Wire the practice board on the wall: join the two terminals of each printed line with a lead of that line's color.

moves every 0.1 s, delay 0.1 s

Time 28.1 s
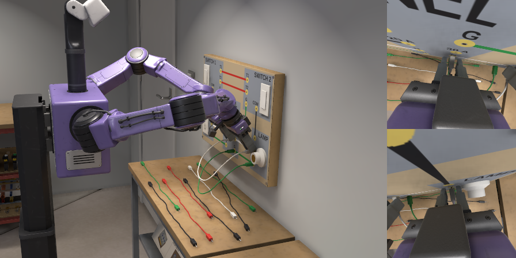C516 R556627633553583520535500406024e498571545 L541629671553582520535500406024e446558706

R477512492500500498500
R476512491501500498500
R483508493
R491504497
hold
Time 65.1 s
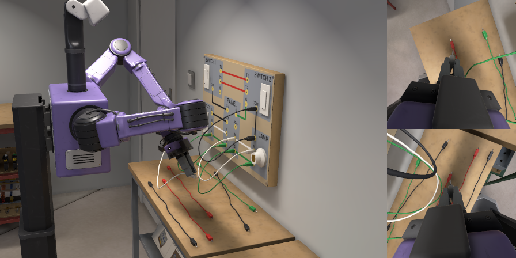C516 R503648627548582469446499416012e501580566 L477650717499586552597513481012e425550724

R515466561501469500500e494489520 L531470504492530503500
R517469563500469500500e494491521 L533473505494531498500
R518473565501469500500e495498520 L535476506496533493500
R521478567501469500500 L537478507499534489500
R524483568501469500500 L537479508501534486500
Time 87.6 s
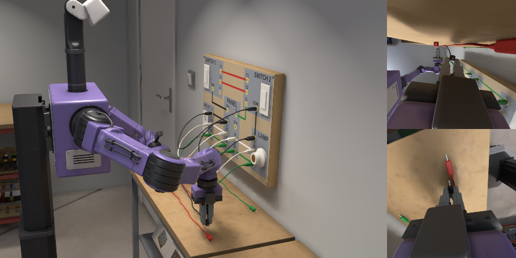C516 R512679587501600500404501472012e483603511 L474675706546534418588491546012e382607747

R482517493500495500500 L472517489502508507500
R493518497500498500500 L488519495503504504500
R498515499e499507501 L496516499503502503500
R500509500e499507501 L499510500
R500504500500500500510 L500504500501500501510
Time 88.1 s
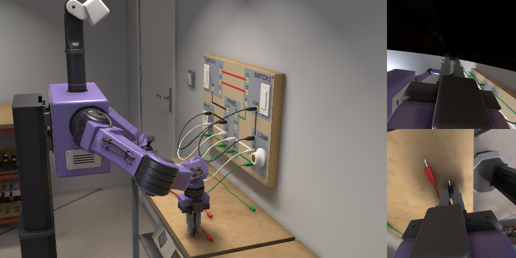C516 R504685584500600500406500465012e479604508 L461682702532540414594500535012e380605747

hold
hold
hold
L500500500501500500500
R500499500498500499500 L500500500505500501500
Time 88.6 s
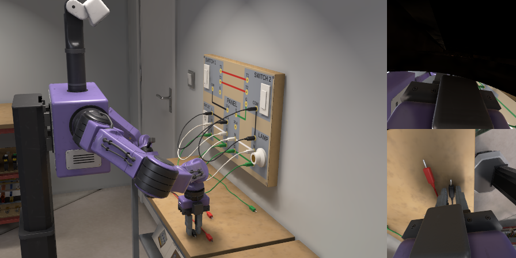C516 R504686584500600500406500465022e479605508 L461683702531541414594501535022e380606746

R500499500496500498500 L500500499511500504500
R500498500494500498500 L500501499519500507500
R500498500492500497500 L500501499525500510500
R500497500490500496500 L500501500528500511500
R500498500489500496500 L500501500529500511500
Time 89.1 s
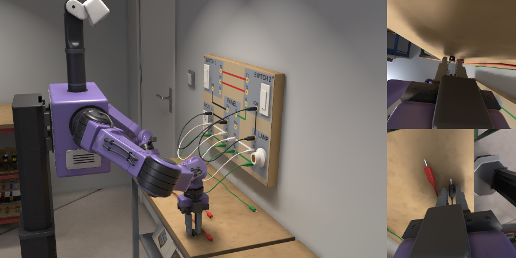C516 R504686584503600493406500465022e481605510 L461683701528559424594500534022e378602747

R500498500490500496500 L500501500530500511500
R500499500490500496500 L500502500530500511500
R500498500490500496500 L501503500530500512500
R500498500489500496500 L501504501530499512500
R500498500489500496500 L501504501531499511500e530517500
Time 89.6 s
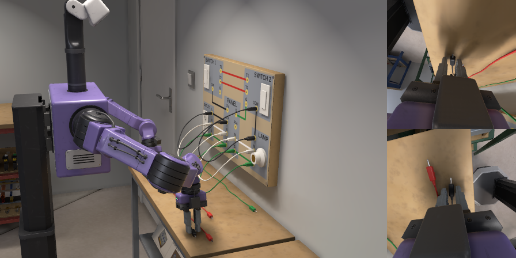C516 R504685584509597478406500465022e487605517 L461684701515589458594501534022e380600747

R500499500490500496500 L501503501531500511500
R500499500490500496500 L500502501531500511500
R500499500490500496500 L501500501530500512500
R500499500490500496500 L500500500530500512500
R500499500490500496500 L500499500530500512500
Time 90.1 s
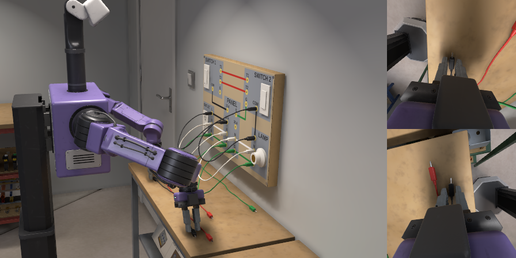C516 R504684584514592463406500465022e492605526 L461685701499600503594500534022e396607747

R500500500489500496500 L499498499531500512500
R500500500490500496500 L499498500530500512500
R500501500491500497500 L500498500526500510500
R500501500494500497500 L500499500520500507500
R500500500496500498500 L500499500511500504500
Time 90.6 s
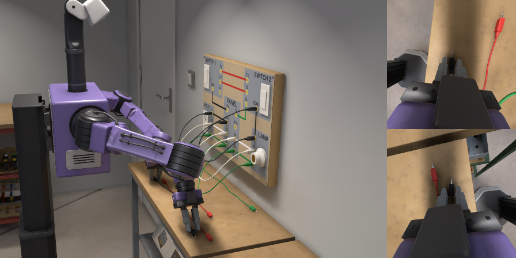C516 R504684584519584449406500465022e497604535 L462684701483588545594500535022e422608739

R500500500498500499478 L499499500505500502478
Le501502499
hold
hold
hold
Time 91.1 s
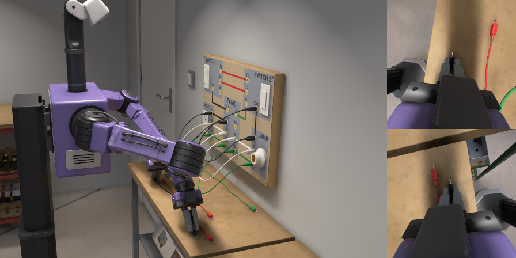C516 R504684584521582446406500465012e498603538 L461684701480582554594500535012e428608735

hold
R498494499 L500494500
R497488499 L500486500
R495476500500499500500e500489494 L500472500500501500500
R493466503500497500500 L501459500500502500500
R489455509500492500500 L504445500500506501500
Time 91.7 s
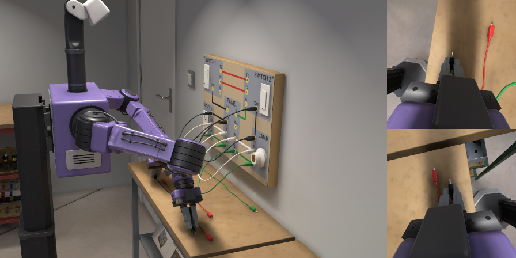C516 R503681584521582446407501464012e498601537 L462680701480582554594500534012e428605736

R487448515500488500500 L506436500500510501500
R486443523499483500500 L510431501500514501500e495454505
R487440529499480500500 L513428503500517500500e492453502
R489439535499478500500 L517427505501519500500e489454502
R492440538500477500500 L519428506501520500500
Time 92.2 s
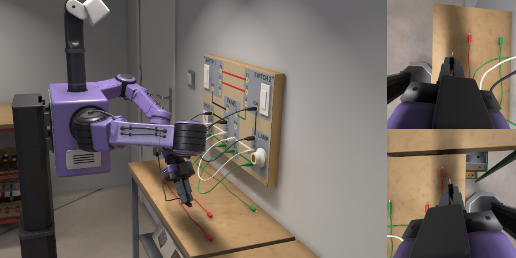C516 R498658591531582452415501447012e499587540 L465652701489582556598500519012e426587739

R495441542500476500500 L522428507501521500500
R498443545500475500500e496465524 L524430508500522500500
R502446550500474500500 L526432510500523500500
R507449555500474500500 L527436511500524500500
R512453560500473500500 L528442513501526500500
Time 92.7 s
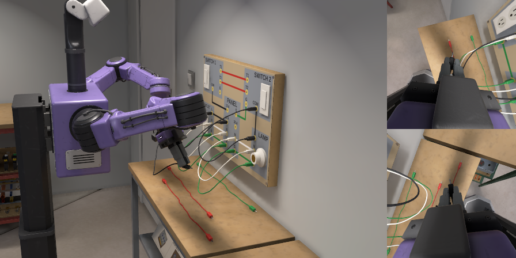C516 R496632610547582466441501419012e498570551 L475621704508582556599500486012e418569739

R516458563500472500500 L529449514501527499500e482492503
R519463565500472499500 L530457516501528499500
R522468568501473499500 L531463517500528499500
R525473570501473499500 L532470518500529499500
R527478571501474500500e498506532 L532476519500529499500
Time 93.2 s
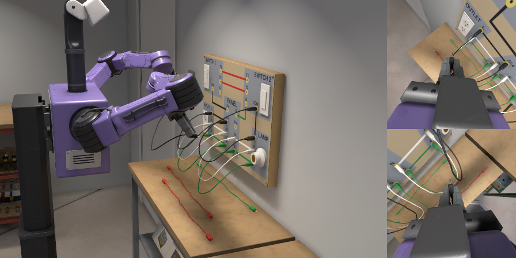C516 R503614638557581487478500402012e495561564 L488599711530582549585500447012e410565740

R529482571501474500500e499512533 L532482519501529499500
R530486571501475500500 L533486519501528499500
R531489569501476499500 L533489519501527500500
R531491565501478499500 L533493519500526500500
R532493554501482499500 L532495518500521499500
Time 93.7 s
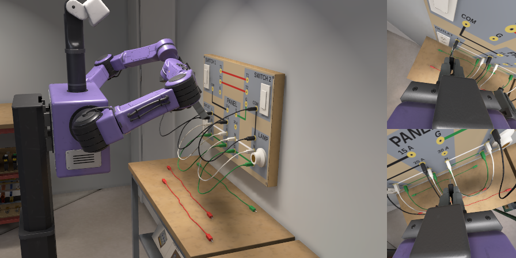C516 R515605669557582509517500401012e493564580 L502590719548582532555500416012e407569743

R531496541502487499500 L531498516500515499500
R526498525 L525499511500508499500
R519500512 L519500506
R511501504 L510499502
R505501500500500500500
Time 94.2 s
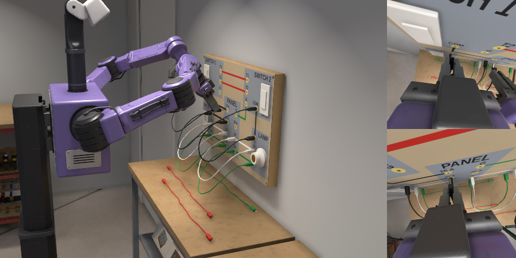C516 R527603686554581520535501406012e490569592 L515589725554582520535500406012e410570742

L500500500
hold
hold
hold
hold
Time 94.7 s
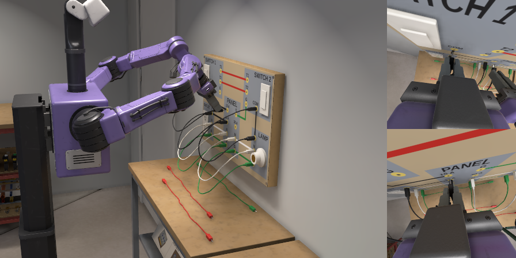C516 R528603686554581520535500406012e490569592 L516589726555581520535500406012e411570742

hold
R500500500
hold
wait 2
R500500501 L500498499
R500500503 L500497499501501500500e503502500
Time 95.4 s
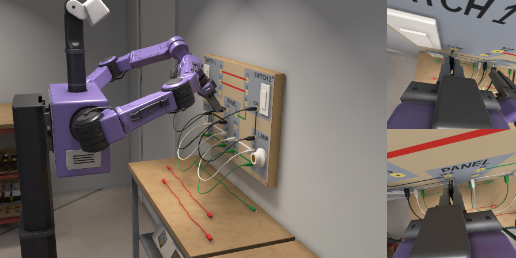C516 R529603686554581520535500406012e490569592 L516589725554581520535500406012e411570742

R501501503 L501497499
R502501502 L502499500
R505500502 L505500501
R508500502 L507500502
R510500503500500499500 L509500503
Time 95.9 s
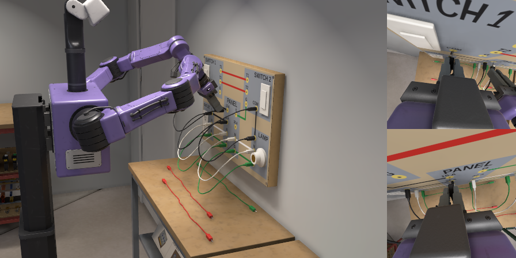C516 R530603688554581520535500406012e490570593 L517588725555581520535500406012e412571742

R512501504 L511501505
R515502504 L514502506
R520504505500500498500 L518503508501500498500
R523506506 L520504510
R526507507501500497500 L522505510
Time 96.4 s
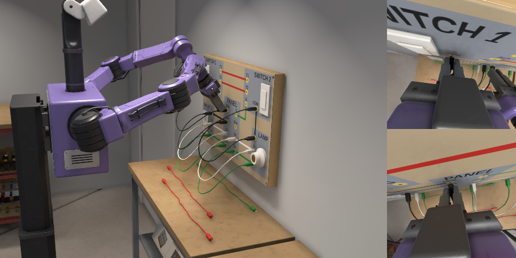C516 R533604689554581520535500406012e488571596 L520588726554582520534500406012e415570740

R525507507 L522506511
hold
hold
hold
R515505504501500498500 L511504506501500498500
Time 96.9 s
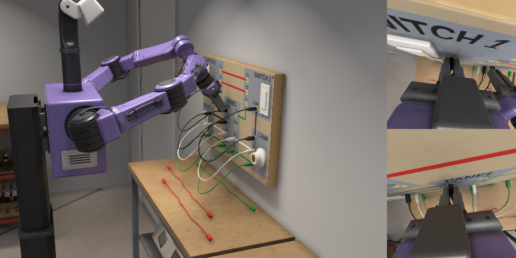C516 R533604689554581520535500406012e487572598 L521588727554582520534500406012e418570740

R508503502500500499500e503499494 L505502503501500499500
R503501501e504500493 L501501501
R500500500500500499512e503500495 L499500500500500500512
R499500499 L499500499
L499500499
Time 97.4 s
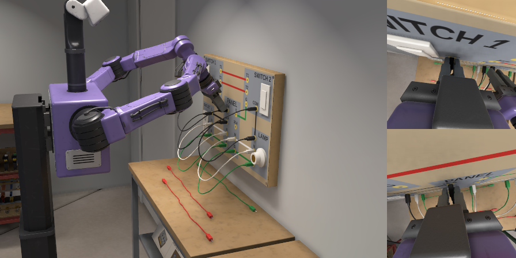C516 R534604689555581520535499406024e489571596 L521588727554582520535500406012e416570740

hold
hold
R500499501 L499500500
R499499500 L499499500
R495496498 L495496498
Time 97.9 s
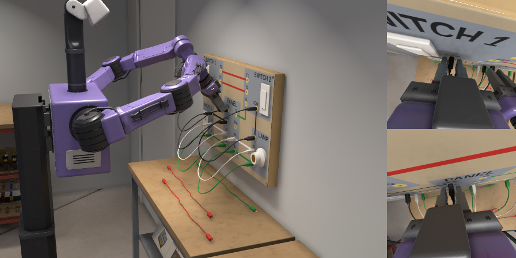C516 R533604689555581520535499406024e489571596 L520588727554582520534500406024e415570741

R490493494500500501500 L490492497
R480489486501501501500 L482486495498498501500
R471490477502502502503 L476482496496495501500
R465498464503503504500 L474484500491490503500
R464511454504504506500 L476489507487486504500
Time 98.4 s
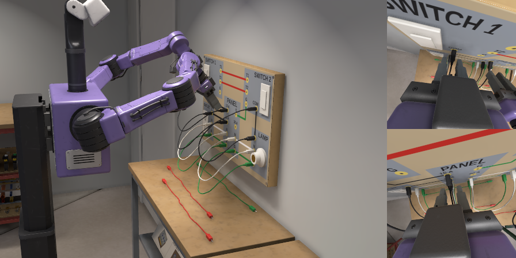C516 R526600684554581521534501406027e491568591 L514584726553583519538498407024e412569741

R466526448505506508500 L481498513484483505500
R469538447506507509500 L485504517483482505500
R470547449506508511500e518530450 L488512519482481506500
R471551451507509512500e515538451 L490517519482481506500
R470554454509511514500 L493523517483481505500
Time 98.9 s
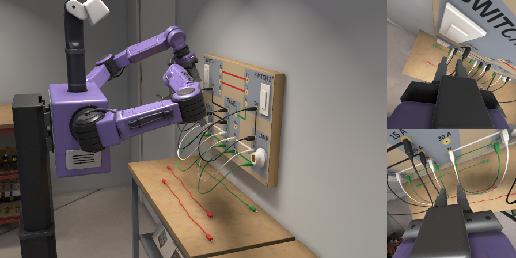C516 R511614662546585524524514404027e499573568 L506584732542590510561480424024e408569742

R471555455510512516500 L495528515484482505500
R471555457512514518500 L496533514484482505500
R472554458513515520500 L497536513484482505500
R474551460514516521500e486551442 L498538511485483504500
R477547463514516521500e478550442 L497539510486484504500
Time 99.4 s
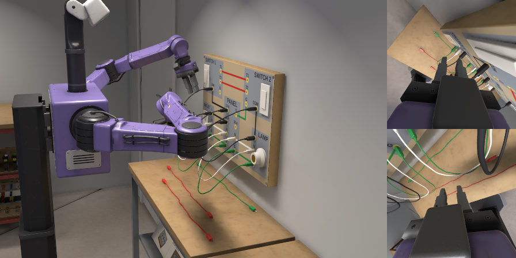C516 R498637643530590533499534406027e501592546 L504598739533594497581470450024e407574744

R483541466515517521500e471542441 L497539509487486504500e496520504
R489536468515517522500 L497539508488487504500
R498530470516517522500 L497539507488488503500
R505525472515517522500 L497538507489488503500
R513521474515517522500 L497539506490488503500
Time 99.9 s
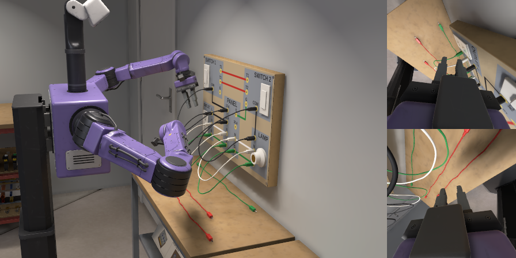C516 R493654628511587549462549421027e488610520 L503615742529594485591468475024e405582746

R520518475515517522500 L498540506490489503500
R527516476516517521500 L499542505490489503500
R534515477516518521500 L500543505490489502500
R542514480516518521500 L500546505490489503500
R549514483516517521500 L501548505490489503500
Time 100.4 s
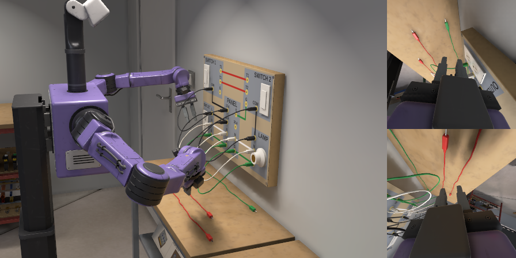C516 R503662618500574567428547448027e474608504 L502634745528593476595470496024e404588747

R556515490515517520500e501515506 L502551505489488503500
R563516497515516519500e508526517 L503552506489488503500
R567516505513514517500 L504552506489488503500
R570516510512513516500 L504550507490488503500
R570515514510511513500 L505547508490489503500
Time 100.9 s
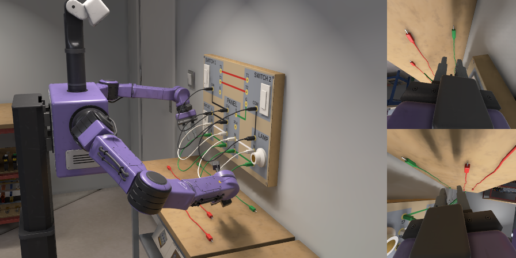C516 R530669614498557582408531477027e475616508 L504656747529589465595476518024e406596747

R569515516509509511500 L507544508491490502500e517523493
R561515518507507509500 L510540506492491502500
R551514519505506507500 L512536505495493501500
R534511518 L513526503497496501500
R520507514 L510517501499498500500
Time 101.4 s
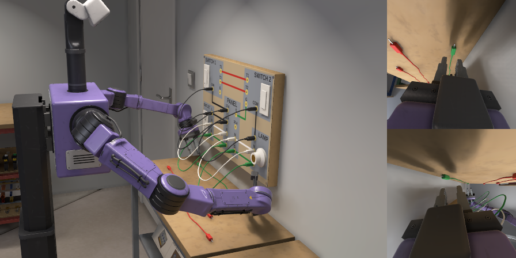C516 R557676621501547589402518491027e486627530 L508675750531586459593483534024e414605743

R508504509 L506508500
R503501504500500500500
hold
hold
hold
R498505507 L503505495500499500500
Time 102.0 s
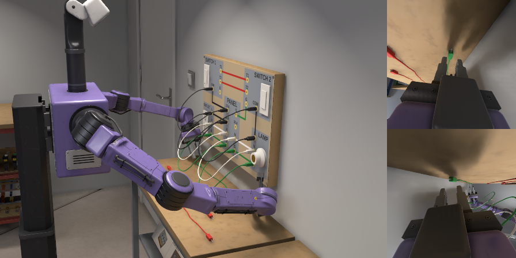C516 R561677623501546589402517492027e489627538 L510678750531586459592483535024e418607741

R497509513 L505511490500497500500
R497513517 L505515489
R498512515 L504514492500498500500
R498509512 L502510496
R498505507 L501506498
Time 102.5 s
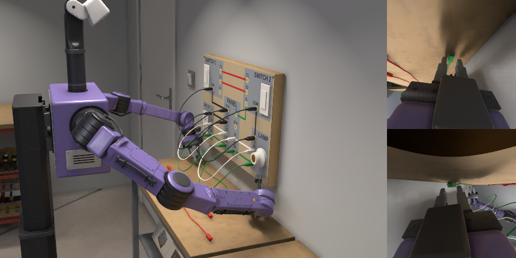C516 R560682629501546589402517492027e489629542 L511683747532586460591483538024e419609740

R499503503
R500501500500500500473 L500500500500500500476
R500500500 L500500500
hold
hold
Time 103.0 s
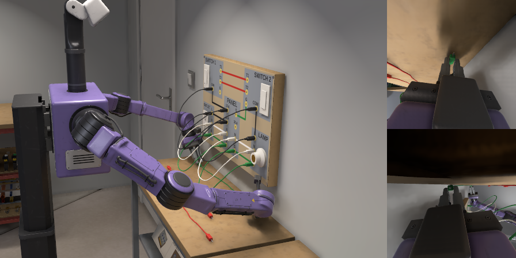C516 R560683630501546589402517492012e489630544 L512683746533586460591483538012e420610740

R500499501 L499500500
R499495502502499500500 L499496502
R498490504504499500500 L497491504
R493484505506499501500 L494484505
R485480504507498501500 L487481505
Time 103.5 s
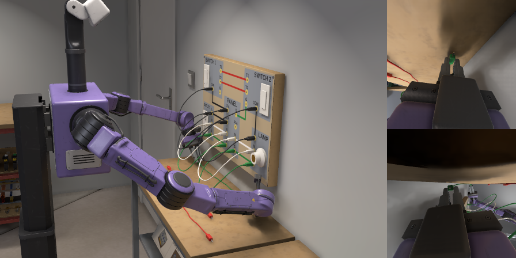C516 R559681631500544590402517492012e489630544 L511682747532586460591483538012e419609740

R468483497506498502500 L472484500499500501500
R450489490504497502500 L457489493
R435495484502497502500 L444495488498500502500
R428496481501496502500 L439496485499501502500
R426498480500495503500 L437498484498501503500
